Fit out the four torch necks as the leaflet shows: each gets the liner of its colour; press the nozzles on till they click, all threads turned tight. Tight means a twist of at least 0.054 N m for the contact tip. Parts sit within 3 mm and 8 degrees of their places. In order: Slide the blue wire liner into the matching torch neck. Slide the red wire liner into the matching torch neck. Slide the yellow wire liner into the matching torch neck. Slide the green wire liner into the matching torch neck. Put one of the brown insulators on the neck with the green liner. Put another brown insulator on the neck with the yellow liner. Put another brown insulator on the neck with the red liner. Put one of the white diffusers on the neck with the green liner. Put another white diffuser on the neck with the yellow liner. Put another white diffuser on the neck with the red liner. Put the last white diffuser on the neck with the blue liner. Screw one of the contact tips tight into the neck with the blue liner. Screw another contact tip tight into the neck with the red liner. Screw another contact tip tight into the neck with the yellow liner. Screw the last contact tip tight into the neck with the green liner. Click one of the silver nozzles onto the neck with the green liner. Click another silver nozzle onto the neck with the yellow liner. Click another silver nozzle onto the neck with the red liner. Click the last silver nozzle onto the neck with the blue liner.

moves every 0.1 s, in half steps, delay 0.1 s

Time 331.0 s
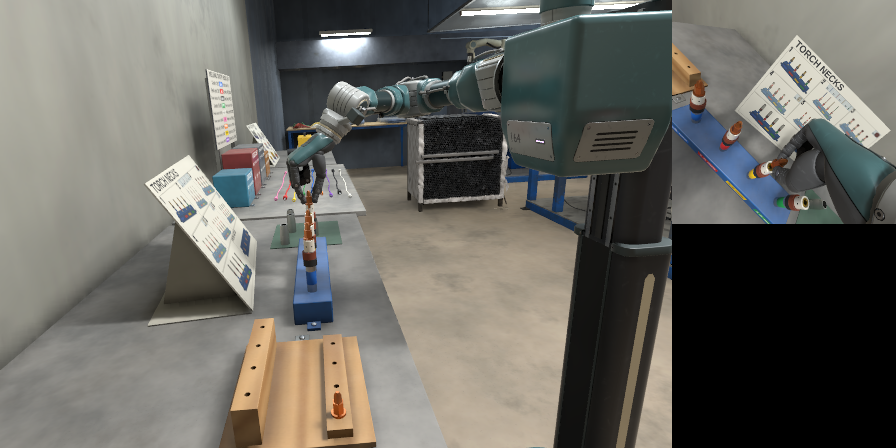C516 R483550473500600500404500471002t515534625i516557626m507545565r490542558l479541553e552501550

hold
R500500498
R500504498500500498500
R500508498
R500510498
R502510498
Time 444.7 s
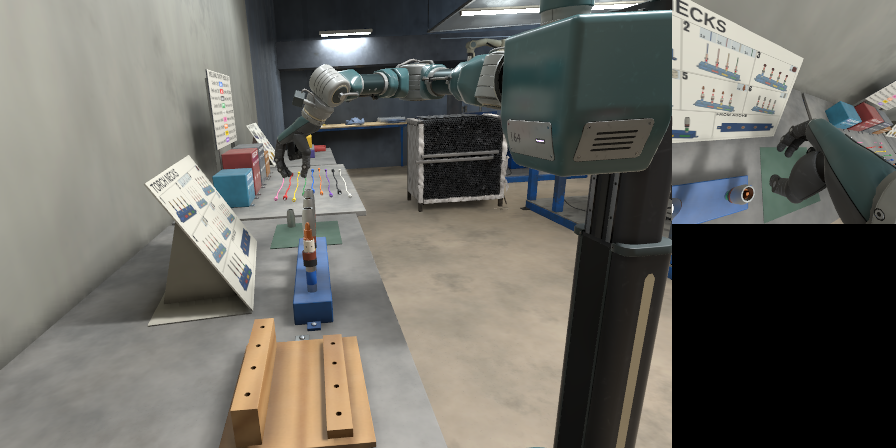C516 R472542508501600498411502546034t515522624i524571625m506571625r490540566l478540559e557490551

R479540610502486502500
R479546608502488502500
R480552606502488502500
R478554602502488502500
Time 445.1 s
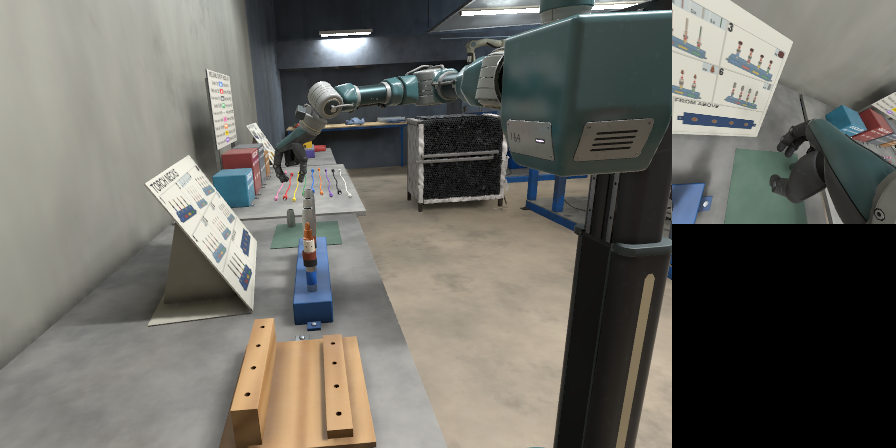C516 R467550530501600499407501538034t515522624i524571625m506571625r490540566l478540559e566494554

R478558600502490502500
R478558600502490502500
R479560596502492502500
R482558588502492502500
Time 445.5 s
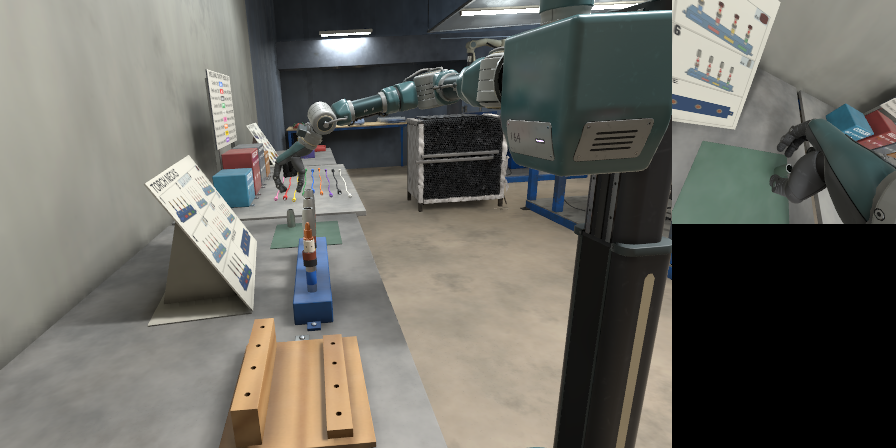C516 R463561551500600500405500530034t515522624i524571625m506571625r490540566l478540559e567495554

R486552571
R489542549e465500491
R495530522500498502500e475496495
R497518504
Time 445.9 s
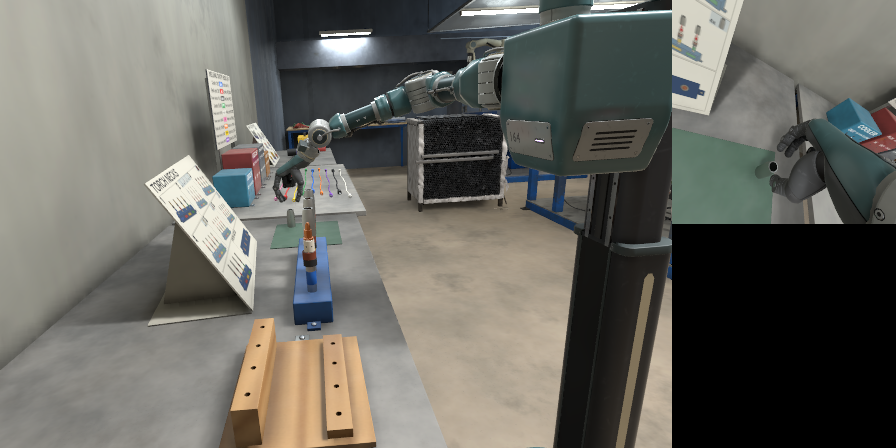C516 R459572567500600500404500527034t515522624i524571625m506571625r490540566l478540559e561496553

R503508496
hold
hold
R503498496
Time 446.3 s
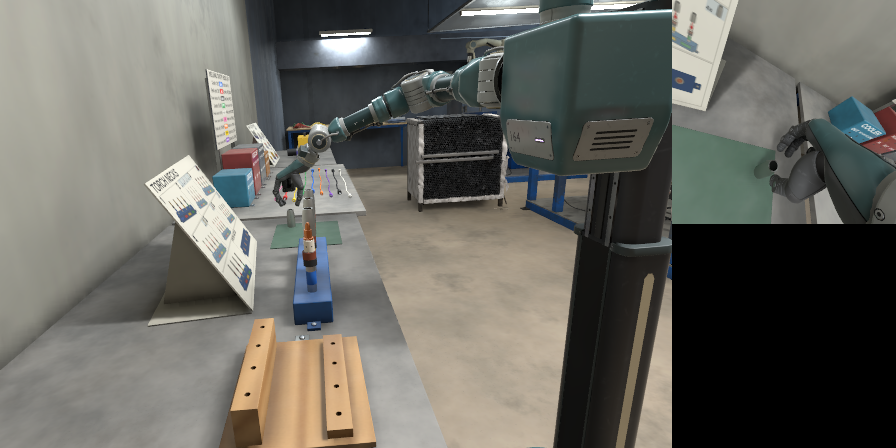C516 R459575568499600500403499526034t515522624i524571625m506571625r490540566l478540559e559496552

hold
hold
hold
R503498494
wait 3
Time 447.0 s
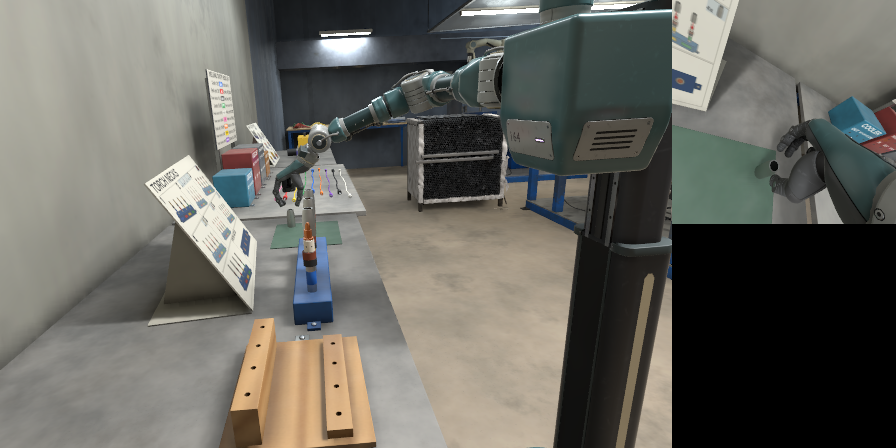C516 R459575568499600500403499526034t515522624i524571625m506571625r490540566l478540559e559496552

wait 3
R504508497502500498500
R504520497
R504530497
R502530498
R504524499
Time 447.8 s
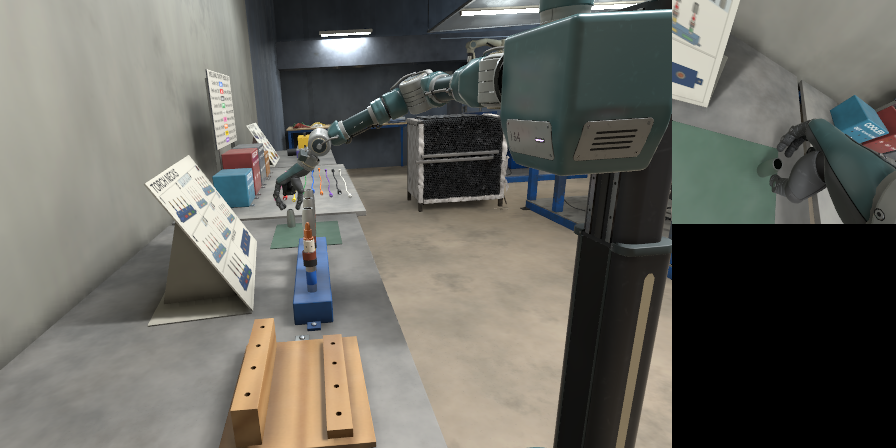C516 R459579567500600500403500526034t515522624i524571625m506571625r490540566l478540559e558496552

R503518496
hold
hold
hold
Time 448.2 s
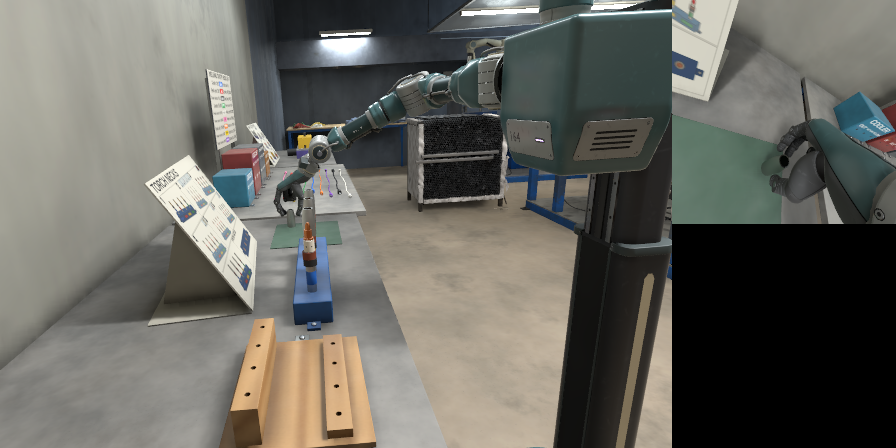C516 R459583568500600500403500526034t515522624i524571625m506571625r490540566l478540559e556497551

Rt500502500i500498500m500498500
Rt500504500i500496500m500496500
Rm500496500
Rt500503500i500496500m500496500
Rt500503500i500496500m500496500
